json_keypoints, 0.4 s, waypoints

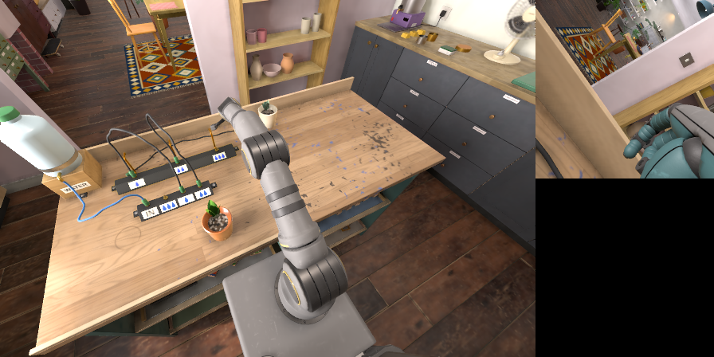R 741 -45 93, 26 -22 -94, 96 -5 28, 14, tips 14 21 90, 14 58 92, 5 36 62. Base. Head -25 52. Camera 8 127 631, 56 -26 -79, -42 -91 0
{"arm": {"points": [709.6, -18.2, 206.0, 724.7, -43.9, 88.6, 757.5, -45.5, 98.1], "thumb": [14.0, 20.5, 90.3], "index": [14.1, 58.1, 91.9], "middle": [5.3, 36.4, 61.9]}, "base": [0.0, 0.0, 0.000], "head": [-0.438, 0.909]}

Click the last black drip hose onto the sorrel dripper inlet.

{"arm": {"points": [741.5, -45.6, 159.3, 738.8, -102.2, 52.1, 772.8, -102.9, 57.1], "thumb": [13.8, 20.3, 90.3], "index": [14.5, 57.4, 91.6], "middle": [5.3, 36.6, 61.2]}, "base": [-0.1, 0.1, 0.000]}
